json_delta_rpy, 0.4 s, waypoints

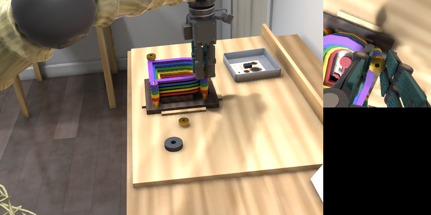R 758 -268 121, 0 0 -100, -29 -96 0, 22. Camera 277 -1131 640, 32 78 -54, 90 -42 -8

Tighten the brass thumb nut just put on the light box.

{"arm": {"position": {"x": -0.5, "y": 0.7, "z": -1.5}, "rotation": {"roll": 0.0, "pitch": 0.0, "yaw": -50.8}, "grip": 0.12}}
